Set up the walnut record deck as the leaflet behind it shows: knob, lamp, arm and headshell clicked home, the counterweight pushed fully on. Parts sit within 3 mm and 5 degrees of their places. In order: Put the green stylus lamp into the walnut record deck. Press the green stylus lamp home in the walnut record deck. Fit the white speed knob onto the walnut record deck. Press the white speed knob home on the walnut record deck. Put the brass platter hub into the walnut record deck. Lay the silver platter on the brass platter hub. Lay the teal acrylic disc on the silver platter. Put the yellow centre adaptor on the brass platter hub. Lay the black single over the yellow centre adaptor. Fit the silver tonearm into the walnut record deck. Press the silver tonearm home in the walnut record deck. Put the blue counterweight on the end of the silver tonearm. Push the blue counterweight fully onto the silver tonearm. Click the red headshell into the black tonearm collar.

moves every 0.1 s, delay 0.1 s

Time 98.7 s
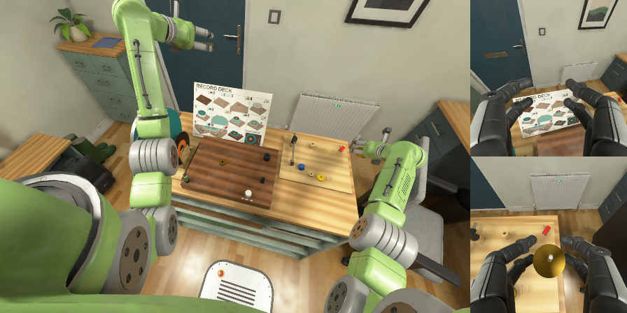C554 R644655372519571568597500474036t518474646i518526646m482532647r482469647e584610269 L473564416542545579588500453052t518534646i518466647m482465647r482535647e452591313 E515554

B498507500
B498506500
B499505500
hold
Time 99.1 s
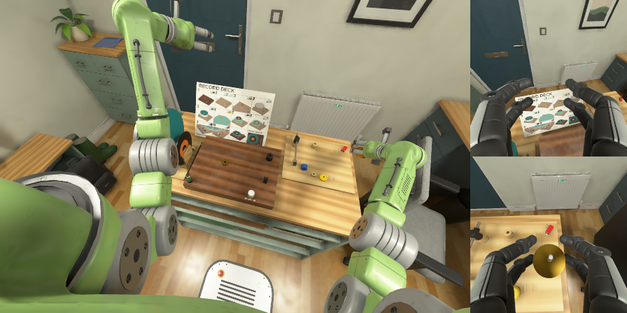C554 R644655372519571568597500474036t518474646i518526646m482532647r482469647e584610269 L473564416542545579588500453052t518534646i518466647m482465647r482535647e451591313 E515554

B500501500
hold
B499502500
B499503500
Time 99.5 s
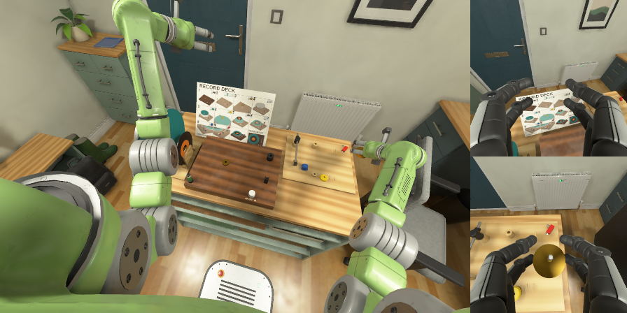C554 R643655372518571568597500474036t518474646i518526646m482532647r482469647e584610268 L473564416541545579588500453052t518534646i518466647m482465647r482535647e451591313 E515554

B499505500
B499506501
B498507501
B498508500
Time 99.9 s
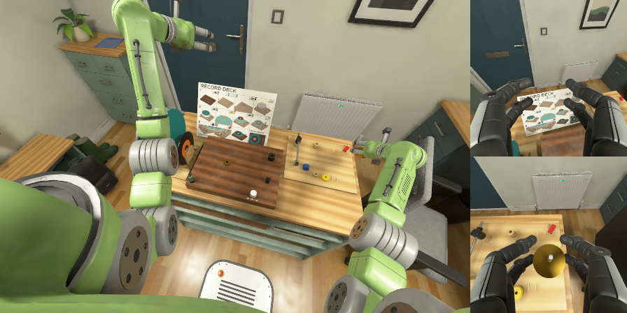C554 R644655372518571568597500474036t518474646i518526646m482532647r482469647e584610268 L473564416541545579588500453052t518534646i518466647m482465647r482535647e451591313 E515554

B498509500
B498510500
B497510500
B497510500
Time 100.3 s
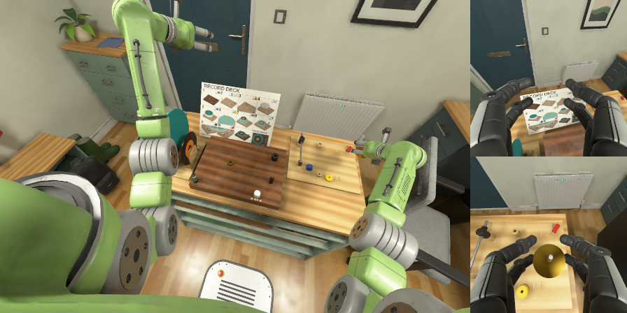C554 R644655372518571568597500474036t518474646i518526646m482532647r482469647e584610268 L473564416541545579588500453052t518534646i518466647m482465647r482535647e451591313 E515554

B498510500
B498509500
B498508500
B498507500
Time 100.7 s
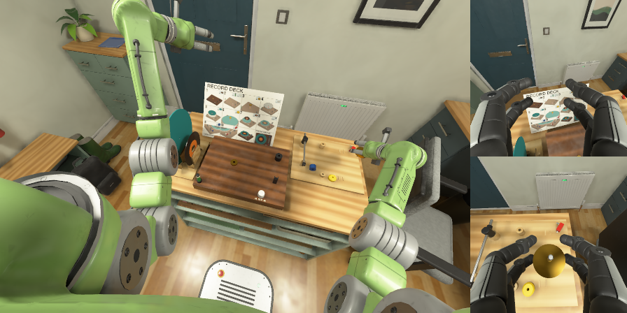C554 R644655372519571568597500474036t518474646i518526646m482532647r482469647e584610268 L473564416542545579588500453052t518534646i518466647m482465647r482535647e452591313 E515554

B499507500
B499505500
B499503500
B499502500
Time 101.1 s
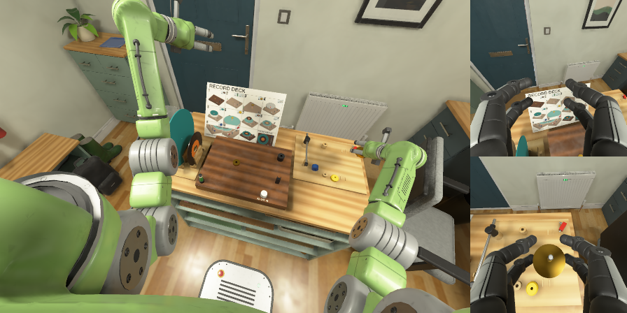C554 R644655372519571568597500474036t518474646i518526646m482532647r482469647e584610268 L473564416542545579588500453052t518534646i518466647m482465647r482535647e452591313 E515554

hold
B500501500
B500502500
B499504500
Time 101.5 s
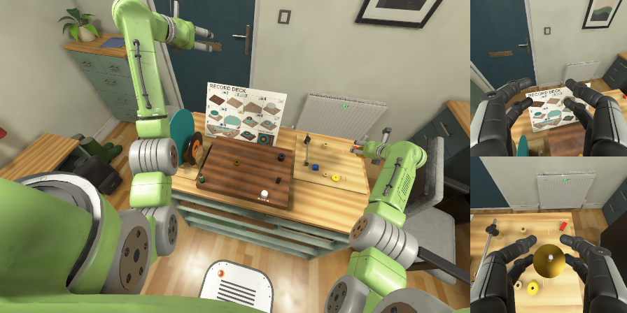C554 R644655372518571568597500474036t518474646i518526646m482532647r482469647e584610269 L473564416541545579588500453052t518534646i518466647m482465647r482535647e451591313 E515554

B499505500
B498506501
B498507501
B498508500
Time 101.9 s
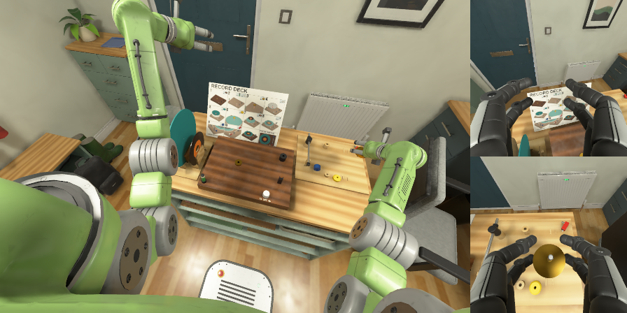C554 R644655372518571568597500474036t518474646i518526646m482532647r482469647e584610268 L473564416541545579588500453052t518534646i518466647m482465647r482535647e451591313 E515554

B498509500
B498509500
B498509500
B498510500
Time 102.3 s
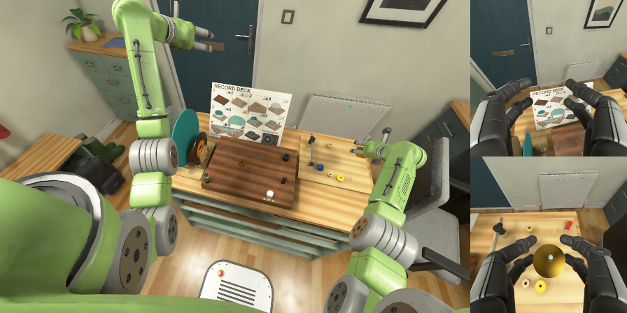C554 R644655372519571568597500474036t518474646i518526646m482532647r482469647e584610269 L473564416542545579588500453052t518534646i518466647m482465647r482535647e451591313 E515554

B497511500
B497510500
B497510500
B498510500
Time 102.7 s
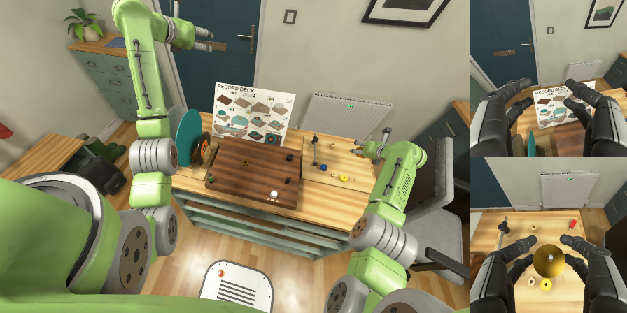C554 R644655372519571568597500474036t518474646i518526646m482532647r482469647e584610268 L473564416542545579588500453052t518534646i518466647m482465647r482535647e451591313 E515554

B498510500
B498509500
B498508500
B498507500
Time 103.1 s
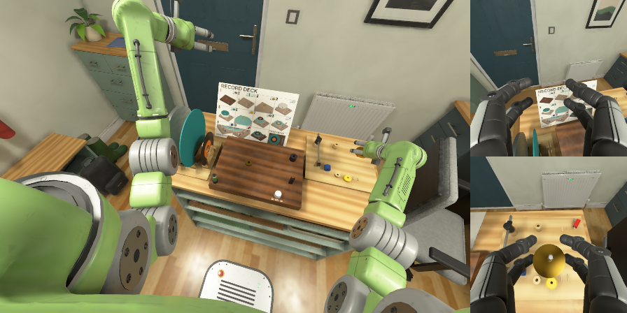C554 R644655372519571568597500474036t518474646i518526646m482532647r482469647e584610268 L473564416542545579588500453052t518534646i518466647m482465647r482535647e451591313 E515554

B499506501
B499505501
B499503500
B499502499
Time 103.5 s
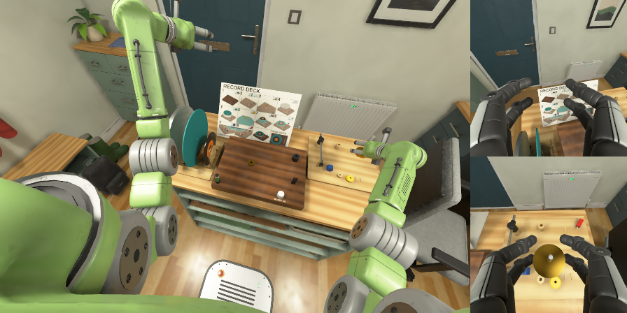C554 R644655372519571568597500474036t518474646i518526646m482532647r482469647e584610268 L473564416542545579588500453052t518534646i518466647m482465647r482535647e452591313 E515554

hold
B500501500
B500502501
B499503500
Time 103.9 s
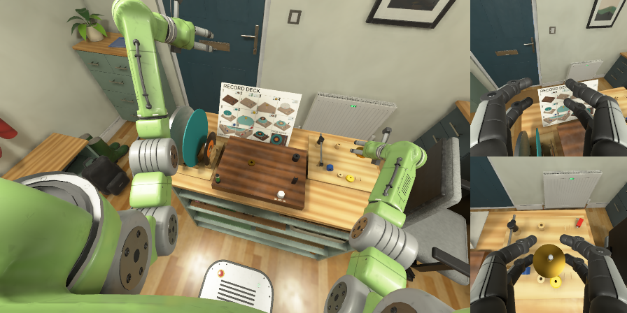C554 R643655372518571568597500474036t518474646i518526646m482532647r482469647e583610269 L473564416541545579588500453052t518534646i518466647m482465647r482535647e451591313 E515554

B499505500
B498506500
B498508500
B498509500
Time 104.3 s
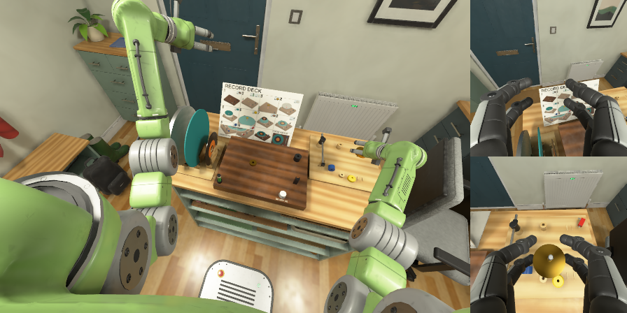C554 R644655372518571568597500474036t518474646i518526646m482532647r482469647e584610268 L473564416541545579588500453052t518534646i518466647m482465647r482535647e451591313 E515554

B498509500
B498509500
B498510500
B498510501
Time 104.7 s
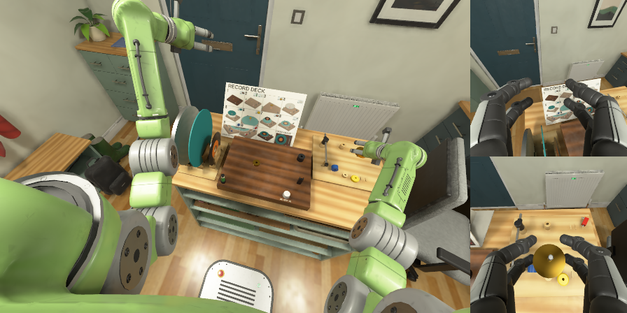C554 R644655372519571568597500474036t518474646i518526646m482532647r482469647e584610269 L473564416541545579588500453052t518534646i518466647m482465647r482535647e451591313 E515554

B497510501
B497509500
B498508500
B499507500
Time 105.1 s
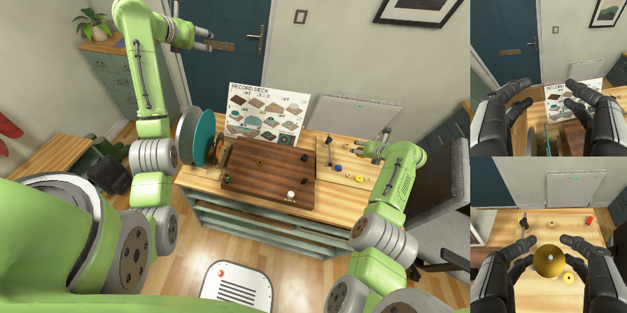C554 R644655372519571568597500474036t518474646i518526646m482532647r482469647e584610268 L473564416542545579588500453052t518534646i518466647m482465647r482535647e452591313 E515554

B499506500
B499505500
B499503500
hold
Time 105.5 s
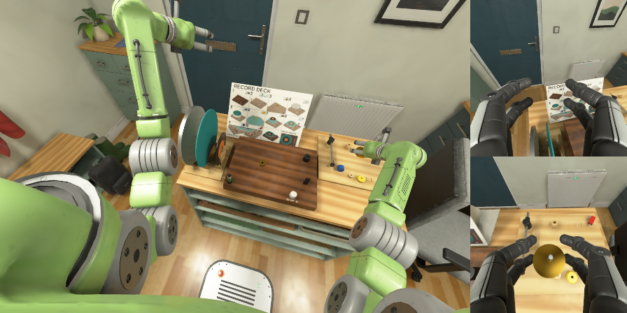C554 R644655372519571568597500474036t518474646i518526646m482532647r482469647e584610268 L473564416542545579588500453052t518534646i518466647m482465647r482535647e451591313 E515554

B500501500
B500502500
B499503500
B499504500
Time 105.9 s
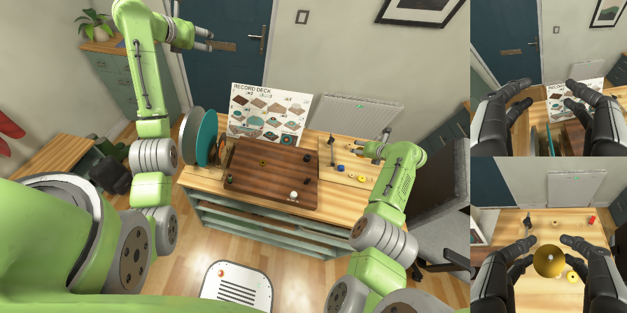C554 R643655372518571568597500474036t518474646i518526646m482532647r482469647e583610269 L473564416541545579588500453052t518534646i518466647m482465647r482535647e451591313 E515554

B498505500
B498506500
B498508500
B498509500
